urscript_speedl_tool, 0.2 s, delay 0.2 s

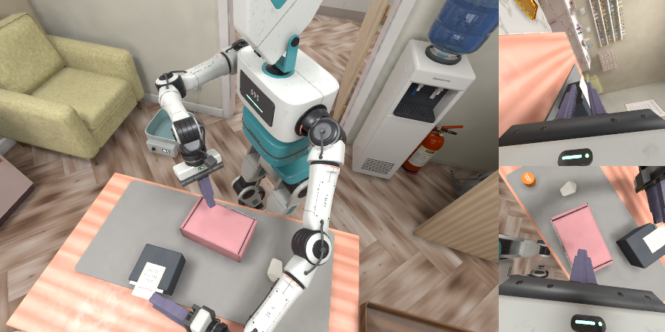R -91 720 391, 19 94 -28, -83 0 -56, 0. L -215 783 120, -88 18 43, -7 -97 25, 26. Base. Camera 875, 3 80 60, 100 -4 0

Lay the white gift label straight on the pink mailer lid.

speedl(in_tool([0.000, 0.000, 0.000, 0.00, 0.00, 0.00]), a=5) # right
rq_move(255) # right
speedl(in_tool([-0.001, -0.001, 0.066, 0.00, 0.00, 0.00]), a=5) # left
rq_move(203) # left
set_base([0.000, 0.000, 0.00])
